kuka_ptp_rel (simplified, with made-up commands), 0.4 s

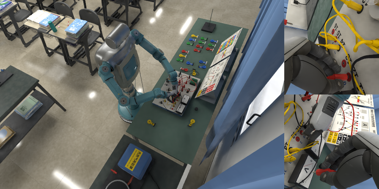R joints 64 27 -61 79 61 -53 -41, 613 -99 188, 44 -12 -89, 26 97 0, 5, tips 16 35 124, 24 54 125, 7 56 126. L joints 52 11 -55 61 49 -43 -49, 610 39 71, 44 12 -89, -26 97 0, 12, tips 15 -33 124, 24 -59 126, 6 -60 126. Torso joints 378. Base. Camera 926 -857 1607, -35 41 -84, 86 49 -12

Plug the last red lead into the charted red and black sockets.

R: PTP_REL {A1 0.02, A2 -0.05, A3 -0.01, A4 -0.09, A5 0.02, A6 0.01, A7 -0.04}
R: GRIP(0.0)
L: PTP_REL {A1 0.03, A2 -0.15, A3 -0.02, A4 -0.35, A5 0.10, A6 0.16, A7 -0.19}
L: GRIP(0.0)
L: SET_thumb({thumb_x 0.2, thumb_y 0.4, thumb_z 0.2})
L: SET_index({index_x 0.2, index_y 6.9, index_z -0.7})
L: SET_middle({middle_x 0.1, middle_y 1.1, middle_z -0.4})
